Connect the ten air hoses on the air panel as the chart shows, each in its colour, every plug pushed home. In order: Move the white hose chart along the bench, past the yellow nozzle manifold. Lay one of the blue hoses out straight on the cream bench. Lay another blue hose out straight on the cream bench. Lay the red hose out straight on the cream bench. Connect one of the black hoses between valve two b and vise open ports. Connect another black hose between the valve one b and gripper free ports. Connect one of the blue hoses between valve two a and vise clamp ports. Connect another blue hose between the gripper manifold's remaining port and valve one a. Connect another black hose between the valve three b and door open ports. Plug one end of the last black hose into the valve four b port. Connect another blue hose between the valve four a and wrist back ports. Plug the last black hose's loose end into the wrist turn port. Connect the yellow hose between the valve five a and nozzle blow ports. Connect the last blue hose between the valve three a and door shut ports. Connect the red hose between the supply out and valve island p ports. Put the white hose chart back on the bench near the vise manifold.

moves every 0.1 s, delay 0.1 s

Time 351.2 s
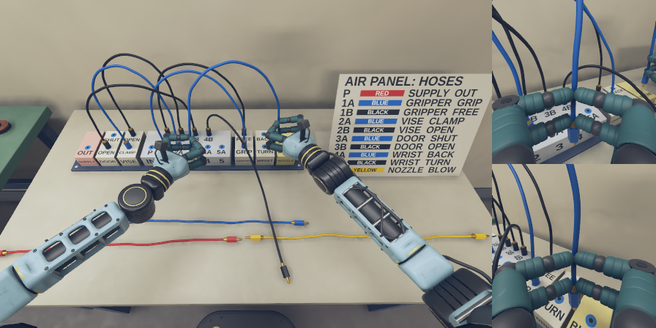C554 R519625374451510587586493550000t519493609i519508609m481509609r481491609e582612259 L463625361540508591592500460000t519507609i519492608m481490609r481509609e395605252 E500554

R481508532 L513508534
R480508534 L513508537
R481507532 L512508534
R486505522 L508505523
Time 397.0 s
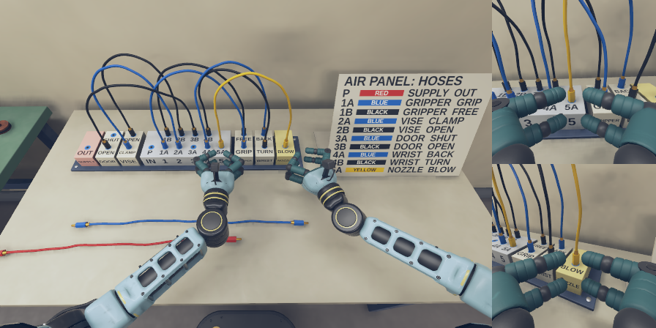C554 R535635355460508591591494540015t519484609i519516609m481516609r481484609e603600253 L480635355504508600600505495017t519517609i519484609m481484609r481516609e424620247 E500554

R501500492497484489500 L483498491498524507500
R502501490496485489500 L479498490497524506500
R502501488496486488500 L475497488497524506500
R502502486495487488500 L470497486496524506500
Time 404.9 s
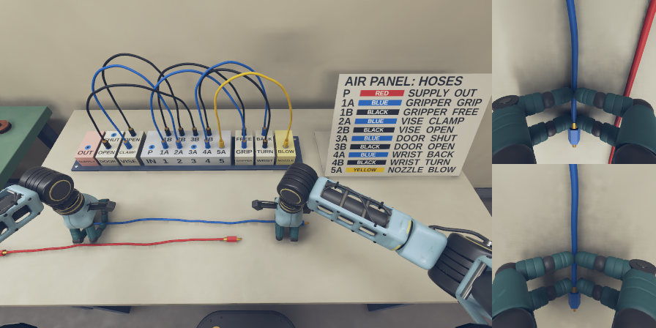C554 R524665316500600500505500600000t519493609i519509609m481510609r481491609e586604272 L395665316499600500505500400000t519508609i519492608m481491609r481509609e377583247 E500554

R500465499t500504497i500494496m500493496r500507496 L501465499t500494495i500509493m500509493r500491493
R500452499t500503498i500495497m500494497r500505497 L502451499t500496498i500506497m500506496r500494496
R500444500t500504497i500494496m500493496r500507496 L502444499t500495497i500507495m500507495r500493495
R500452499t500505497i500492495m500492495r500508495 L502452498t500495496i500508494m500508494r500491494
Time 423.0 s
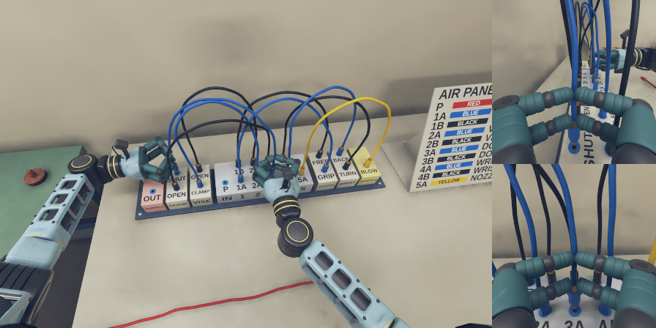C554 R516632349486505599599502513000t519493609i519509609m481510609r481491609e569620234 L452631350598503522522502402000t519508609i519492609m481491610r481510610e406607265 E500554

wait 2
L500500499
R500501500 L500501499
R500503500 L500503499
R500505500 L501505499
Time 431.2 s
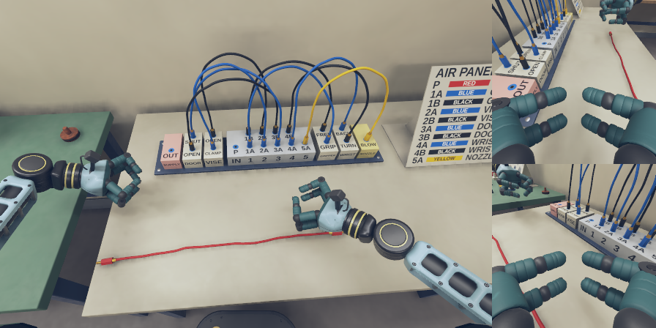C554 R529637322425533558559492580015t519484609i519516609m481516609r481483609e610595230 L431637334588546516518500402016t519516609i519484609m481484609r481517609e386596251 E500554

R522505492491489488500 L498504471493502524500e477467488
R521505491492491486500 L497505471493502524500e479466491
R519505490493493484500 L497505471493502524500e481465494
R518506489494494483500 L496506470493502524500
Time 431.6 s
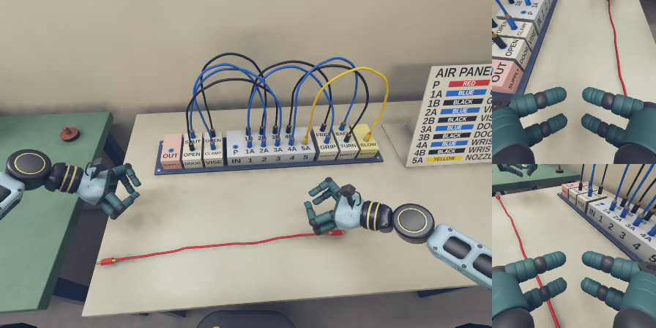C554 R536639320424548544547494588015t519484609i519516609m481516609r481483609e616586235 L430639325572569510516497401016t519516609i519484609m481484609r481517609e378586246 E500554

R516507489494495481500 L495506469494501524500
R515508489495495480500 L493508467494501524500
R513509488495495478500 L492508466495500524500
R512509487496495476500 L491509465495500523500
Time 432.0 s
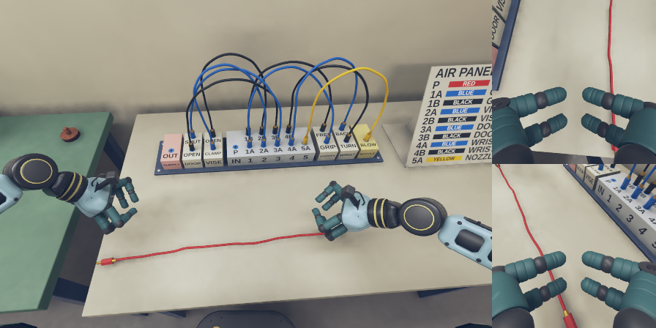C554 R541642316433565535540492591015t519484609i519516609m481516609r481483609e620577239 L428642316551586504516495401016t519516609i519484609m481484609r481517609e373575244 E500554

R510509488497495475500 L491509466497500521500
R509508489497494475500 L491509468498500519500
R507508491496494476500 L491508471498500517500
R506508492496493476500 L492508474499500515500
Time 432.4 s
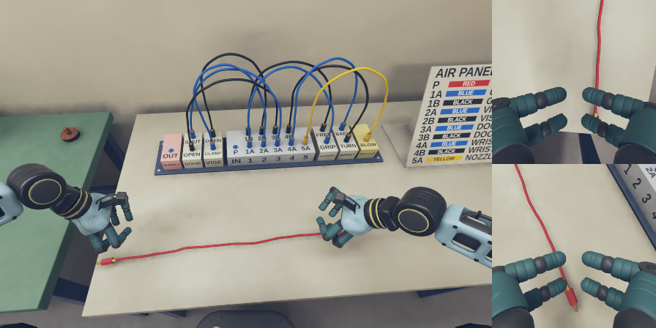C554 R545645312450582528531486594015t519484609i519516609m481516609r481483609e620576242 L424645305528596501518495402016t519516609i519484609m481484609r481517609e370565244 E500554

R504507493495491477500 L493507478499500514500
R503507493494490477500 L495507480500500512500
R502506494492489478500 L495507483500500511500
R501506495491488479500 L496506486500500510500
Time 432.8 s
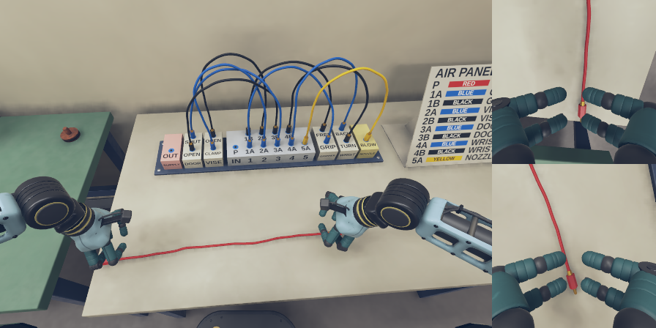C554 R547648310471594520518485597015t519484609i519516609m481516609r481483609e617583245 L422648297512599500519498402016t519516609i519484609m481484609r481517609e370562244 E500554

R500505496489487480500 L497506489500500508500
R500506497489486482500 L498506492500500506500
R499513498490488486500 L499513495500500504500
R499519499493491490500 L500519497500500503500
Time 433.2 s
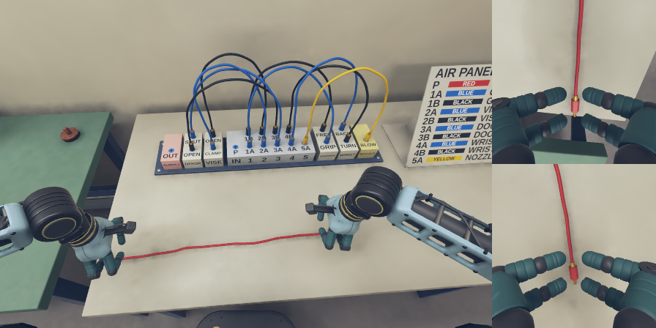C554 R548650308491599507503493600015t519484609i519516609m481516609r481483609e610592253 L420650294503600500519500402016t519516609i519484609m481484609r481517609e370563244 E500554

R499517499496495494500 L500518497
hold
R500504498499499499500
hold
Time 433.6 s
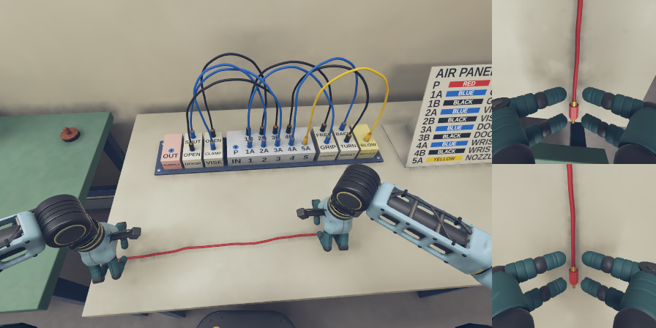C554 R548655308500600500494500600015t519484609i519516609m481516609r481483609e606596257 L420656293500600500519500402016t519516609i519484609m481484609r481517609e372570242 E500554

R500500499
hold
R500504500 L501504500500502500500
R501512499 L502512500500504500500
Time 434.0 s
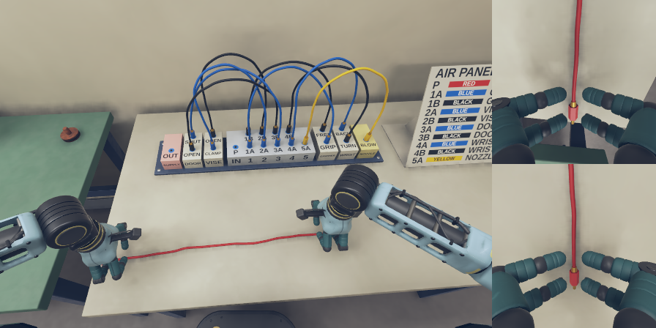C554 R548656308500600500494500600015t519484609i519516609m481516609r481483609e605596257 L420656293500600500519500402016t519516609i519484609m481484609r481517609e372570242 E500554

R501520499 L502519500500504500500
R501523499501500500500 L502522500500503500500
R501521499 L502521499
R500517499 L501517499
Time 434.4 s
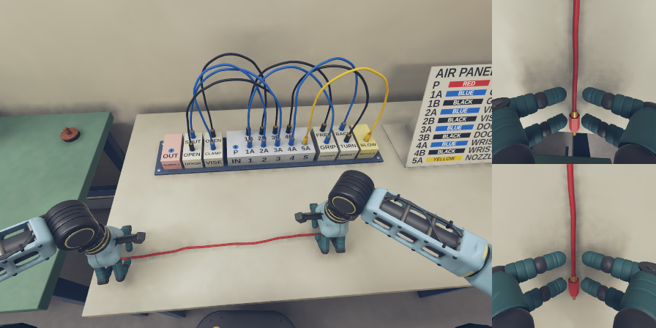C554 R548662308500600500494500600015t519484609i519516609m481516609r481483609e604597257 L420662293500600500515500401016t519516609i519484609m481484609r481517609e373576241 E500554

R500511499 L500512499
R500506499 L500506499
hold
Rm500501500 Li500499500
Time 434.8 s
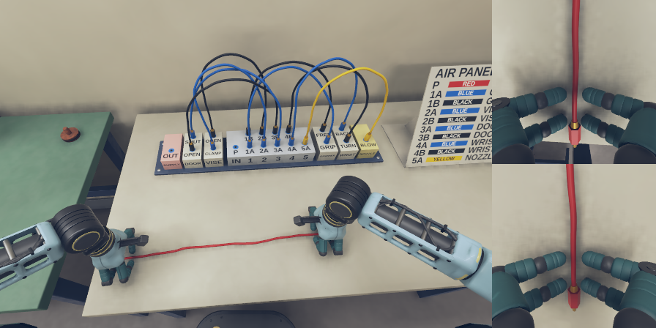C554 R548665308500600500494500600015t519484609i519516609m481516609r481484609e604598256 L420665293500600500515500401015t519516609i519485609m481484609r481516609e375579241 E500554

hold
Lm500499501
Rt500504501i500495501m500496501r500504501 Lt500496501i500504501m500504501r500496501
hold
Rt500505500i500495500m500495500r500504500 Lt500495500i500504500m500504500r500495500
Rt500505500i500495500m500495500r500505500 Lt500495500i500505500m500505500r500495500
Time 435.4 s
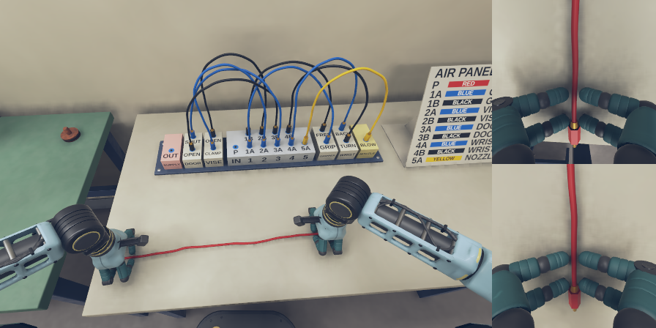C554 R548665308500600500494500600007t519488609i519512609m481513609r481487609e604598257 L420665293500600500514500401009t519512609i519487609m481488609r481513609e375579241 E500554

Rt500505500i500495500m500495500r500505500 Lt500495500i500505500m500505500r500495500
Rt500505500i500495500m500500501r500500501 Lt500496501m500500501r500501501
Rt500501500i500499500 Lt500495500i500505500
Rt500503498i500495497m500495497r500505497 Lt500498498i500503498m500503498r500497498
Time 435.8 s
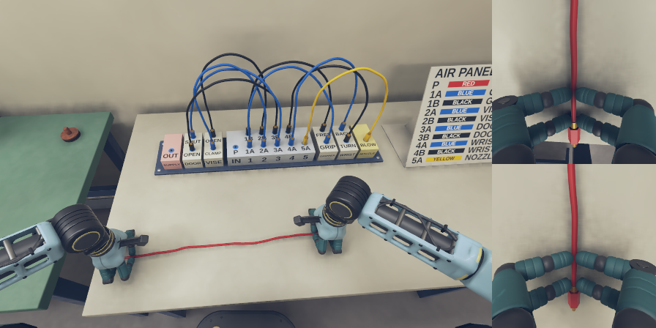C554 R548665308500600500494500600001t519492610i519509610m481510609r481489609e604598257 L420665294500600500514500401002t519508610i519490609m481490609r481511609e375579241 E500554

Rt500506495i500491493m500490493r500510493 Lt500496496i500507495m500508495r500492495
Rt500508494i500488491m500488491r500512491 Lt500494494i500511492m500512492r500488492
Rm500489492r500511492 Lt500493495i500511492r500488492
Rt500507495
hold
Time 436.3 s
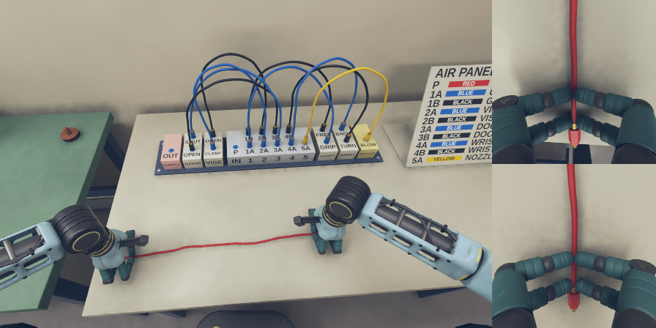C554 R548665308500600500494500600000t519492609i519508609m481509608r481490608e604598256 L420665293500600500514500401000t519508608i519492608m481491608r481509608e375579241 E500554

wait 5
R500500499 L500500499
R500496499 L500496499
R500490499 L500490499
R499482499t500506496i500491494m500491494r500509494 L501482499t500494496i500509494m500509494r500491494
R499476499t500504497i500494496m500494496r500506496 L502476499t500496497i500506496m500506496r500494496
R499480499t500503498i500495497m500495497r500505497 L502481499t500497498i500505497m500505497r500495497
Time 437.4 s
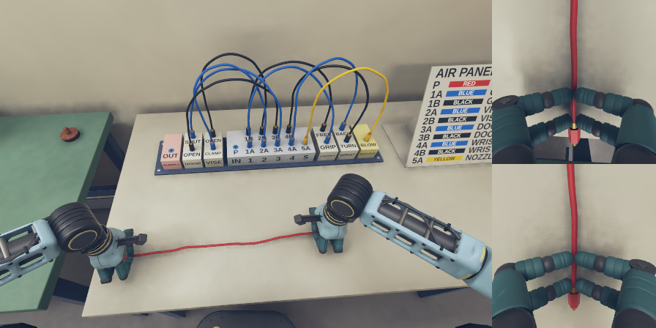C554 R548662308500600500494500600000t519492609i519508609m481509609r481490609e604598256 L421662293500600500515500401000t519508609i519491608m481491609r481509609e374577241 E500554

Rm500494497 L502488499
Rm500495497
hold
hold
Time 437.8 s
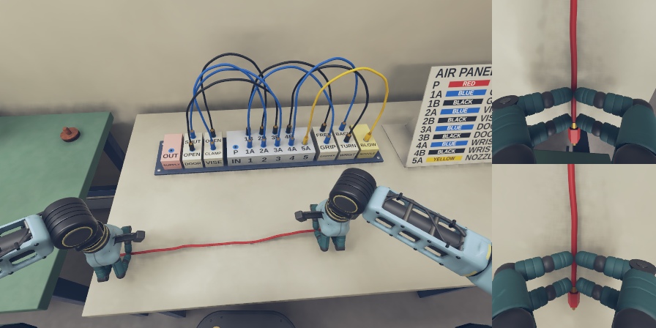C554 R548658308500600500494500600000t519492609i519509609m481509609r481490609e605597257 L421658293500600500515500401000t519508609i519491609m481490609r481510609e373574241 E500554

R500490499502502503500 L500490500501499498500
R499481499504505506500 L501481500502499497500
R499480499507508511500 L501480500503497494500
R498486499509510514500 L501486500504497493500
R498492500510511518500i500494496m500494496r500506496 L500492501504496491500m500506496r500494496
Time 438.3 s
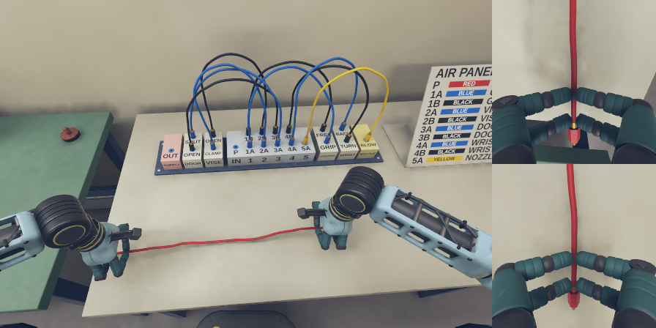C554 R547654308495600504498496600000t519492609i519509609m481509609r481490609e608595255 L421654293503600502516501401000t519508609i519491609m481490609r481510609e371568242 E500554

R497495501510510520500t500504497i500493495m500493495r500507495 L500495503503496491500
R497495502509510521500t500505496i500492494m500492494r500508494 L499495504503496490500
R496495502509509522500t500506496i500491494m500491494r500509494 L499495505503496490500
R494494503509508522500i500490493m500490493r500510493 L499494505503497490500
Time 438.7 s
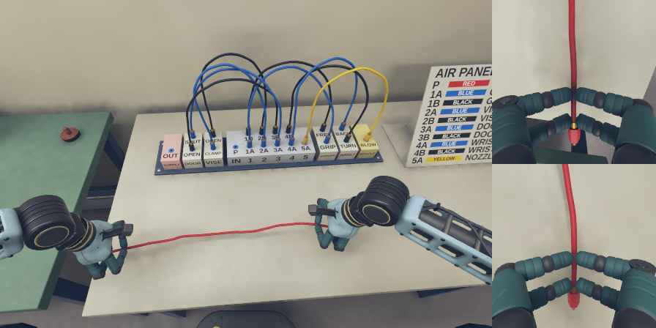C554 R546652309476596517512486598000t519492609i519508609m481509609r481490609e614589247 L421652295512599506520503402000t519508609i519491609m481490609r481510609e369556245 E500554

R492494504509507523500t500507495i500489492m500489492r500511492 L500494507503497491500
R490493505509507523500 L500493508502497490500
R488493506509506523500 L500494509502496490500
R486492507509506523500 L500493511502497490500
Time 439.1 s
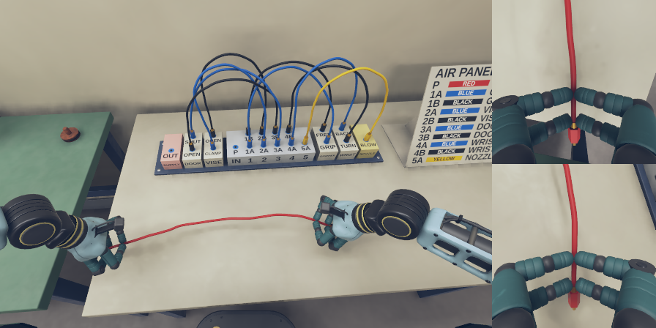C554 R543650310456585528525481595000t519492609i519508609m481509609r481491609e618582241 L421650297523597509524503403000t519508609i519491609m481490609r481510609e370548248 E500554

R484492508510505523500 L500492513502497490500
R481491509510505523500 L501491515502497489500
R479490510511505523500 L501490517502497489500
R475489512511505523500 L502489519502497488500
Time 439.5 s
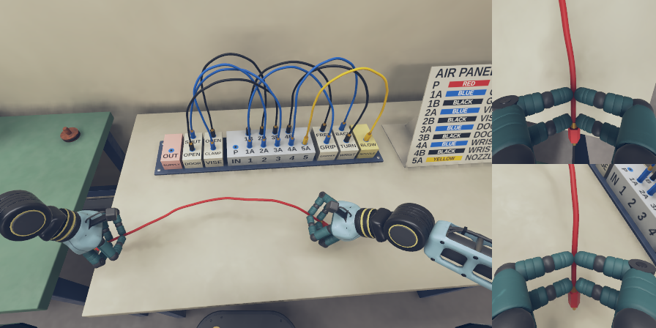C554 R537647313438568539535479591000t519492609i519508609m481509609r481491609e619581239 L422648301533594512528502404000t519508609i519491609m481490609r481510609e370545248 E500554

R472487514511506523500 L502488521502497487500
R467485518512506522500 L502487525502497486500
R464484520512507521500 L503486528502497485500
R460482522513509520500 L503484532503497484500
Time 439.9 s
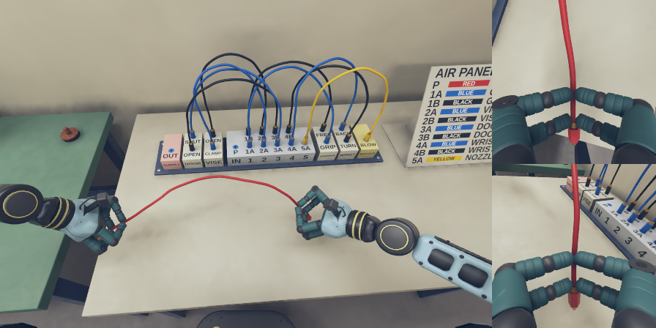C554 R528642318426545550545479586000t519492609i519508609m481509609r481491609e615588237 L423644308546588514532499405000t519508609i519491609m481490609r481510609e370548247 E500554

R458480524513511519500 L503483535504497483500
R456480527513514517500 L504482539505496481500
R456480530512516515500e440546496 L505481542506496480500t500496497i500507495m500507495r500493495
R457480533509519512500e452535512 L505480545508494479500t500495496i500508494m500508494r500492494
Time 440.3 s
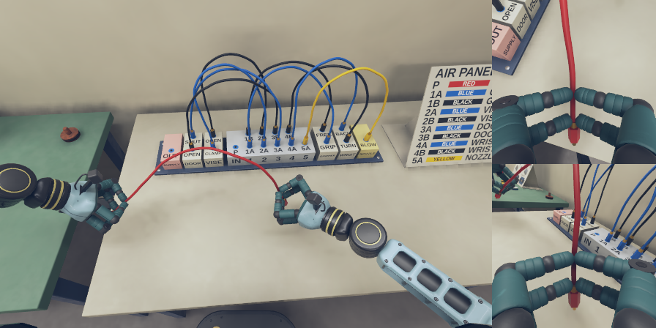C554 R515636327425521563559478578000t519493609i519508609m481509609r481491609e599606232 L424638319560577519534496406000t519508609i519491609m481490609r481510609e370558246 E500554

R460480534507521510500 L506481546509493480500t500494496i500509494m500509494r500491494
R466482534504523508500 L506482546511491480500i500510493m500510493r500490493
R471485532501524507500 L507483545512490481500t500493495i500511492m500511492r500489492
R477489531499524506500 L506485542513487482500
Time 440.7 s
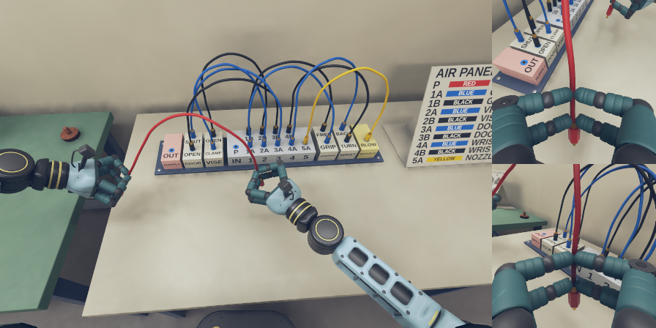C554 R503630339440506579577480560000t519493609i519508609m481509609r481491609e586614238 L426632334575560529540495408000t519508609i519491609m481491609r481509609e373574247 E500554

R479490529498523505500 L507487538513486484500
R482492526497521504500 L506490533513484485500
R485493524497520504500 L507492529513483486500
R488494522497518505500 L508495525512481486500
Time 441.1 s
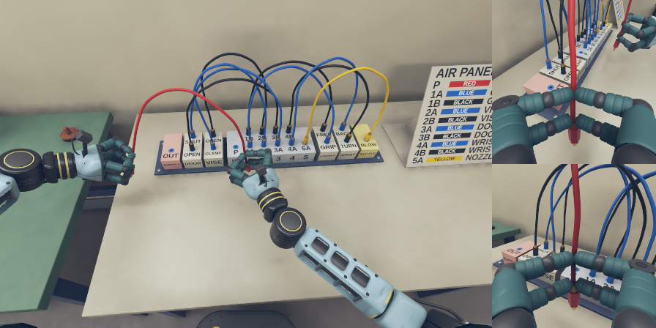C554 R496627349462504592591486538000t519493609i519508609m481509609r481491609e573619246 L428627348579539547551499414000t519508609i519492608m481491609r481509609e379585248 E500554

R490495520498517505500 L508496522511481487500
R492496518498514505500 L509499518511480487500
R493497517499512504500 L509500516510480488500
R495500519500510504500 L512502516509482488500
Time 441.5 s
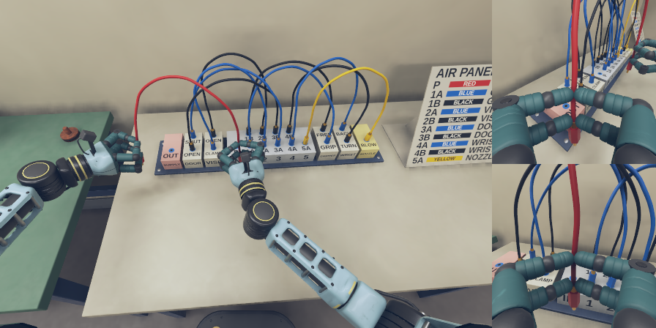C554 R493626357480505598598492521000t519493609i519508609m481509609r481491609e559620249 L431625356573520566567499426000t519507609i519492608m481491609r481509609e385596246 E500554

R496502523500508503500 L515504519507484490500
R496505531 L520506525505489493500
R496506538500502501500 L524507530
R496507540 L525507532
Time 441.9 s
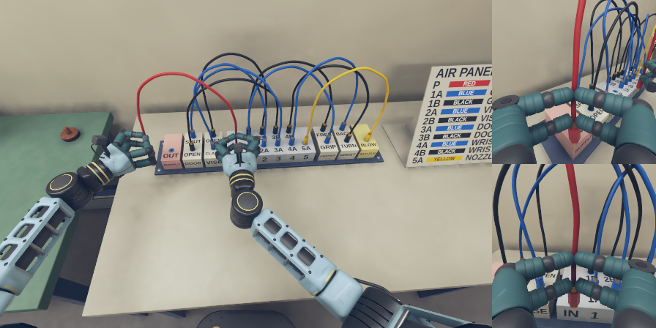C554 R491626364489505599599495511000t519493609i519508609m481509609r481491609e551619255 L435626363561506579579496439000t519507609i519492608m481491609r481509609e396606245 E500554

R496506537 L524507530
R498504525 L517504520
L510502510
hold
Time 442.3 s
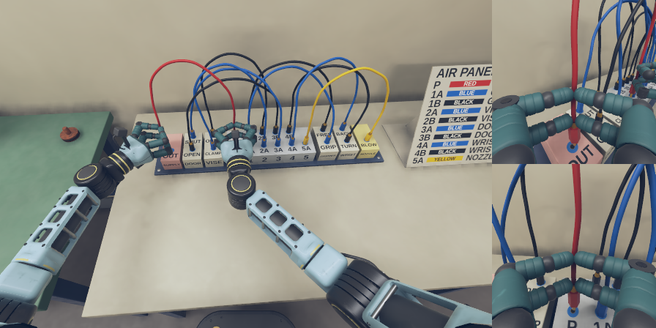C554 R490629376490505599599496510000t519493609i519508609m481509609r481491609e546615264 L442628373560504580580495440000t519508609i519492608m481491609r481509609e403610254 E500554

Rt500505497i500492495m500493495r500508495 Lt500495497i500507495m500508495r500492495
Rt500503498i500495497m500495497r500505497 Lt500497498i500504497m500505497r500495497
hold
R501501499500500502500 L501500499502500503500
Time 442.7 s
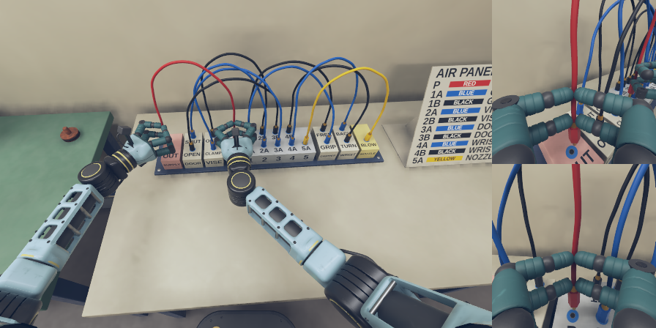C554 R490629377490505599599496511000t519492609i519508609m481509609r481490609e545614265 L443629374560504580580496440000t519508609i519492609m481491609r481510609e404610255 E500554

R501503498500500503500 L501502497505500506500i500505497
R502505497501500504500 L501504496506500507500
R502506498 L501506496505500505500
R502506499 L502506498
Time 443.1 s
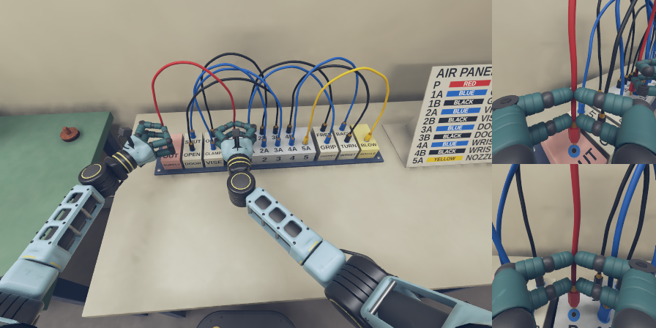C554 R490630377490505599599498511000t519492609i519508609m481509609r481490609e545614265 L443629373559504580580502440000t519508609i519492609m481491609r481510609e405610254 E500554

R501505499 L502506499
R501504499 L501505499
hold
hold
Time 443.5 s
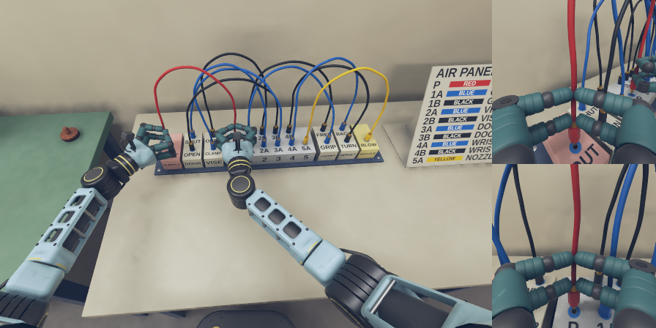C554 R490632377490504599599499510000t519492609i519508609m481509609r481490609e545614266 L443632373559504580580505441000t519508609i519492609m481491609r481510609e406611254 E500554

L501499499
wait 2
R501500499 L501500499
R501501499 L502501499
R501503499 L502503499
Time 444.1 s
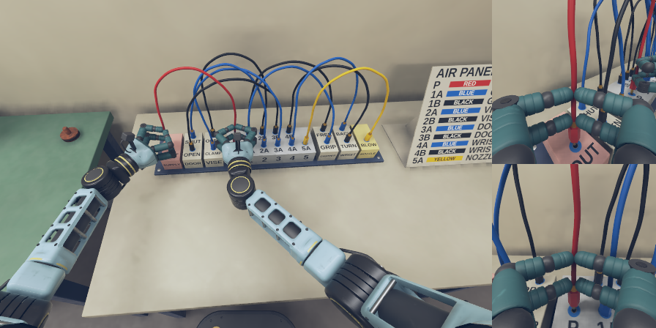C554 R490632377490504599599499511000t519492609i519508609m481509609r481490609e545614266 L443632373559504580580504441000t519508609i519492609m481491609r481510609e407612254 E500554

R501505499 L502505499
R501507499 L501507499
R501508499 L501508499
R501507499 L501507499m500506496r500494496
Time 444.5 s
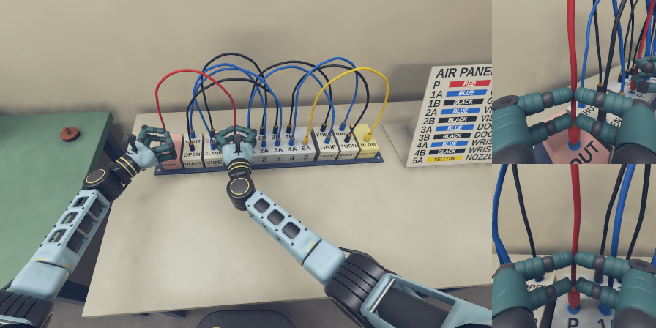C554 R490634377489504599599499511000t519492609i519508609m481509609r481490609e545614267 L443634373559503580580505440000t519508609i519492609m481491609r481510609e408612255 E500554

Rt500504497i500494495m500493495r500507495 Lt500496497i500507496m500507495r500493495
Ri500493495r500508495 Lt500495497i500508495m500508494r500492494
Rt500505496i500492494m500491494r500509494 Lt500494496i500509494m500509493r500491493
Rt500506496i500491493m500490493r500510493 Lt500494495i500509493m500510492r500490492
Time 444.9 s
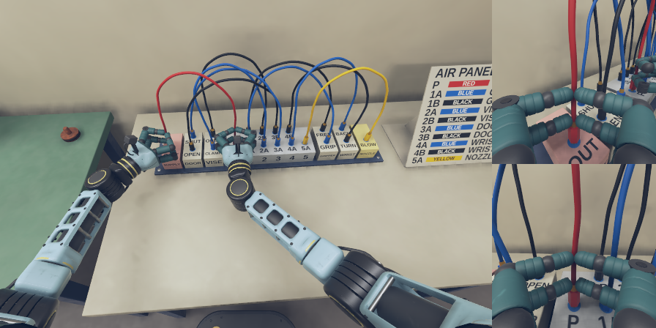C554 R490635378489504599599499511000t519492609i519508609m481509609r481490609e545614268 L443635374559503580580505440000t519508609i519492609m481491609r481509609e409612256 E500554

Rt500507495i500490492m500489492r500511492 Lt500493495i500510492m500511492r500489492
R501502499t500511491i500484485m500484485r500517485 L500502499t500489491i500516486m500517486r500483486
R501504499t500515485i500478476m500478476r500522476 L500503499t500485485i500522477m500522476r500478476
R501506499t500515485i500478475m500478475r500523475 L499506499i500522476m500523475r500478475
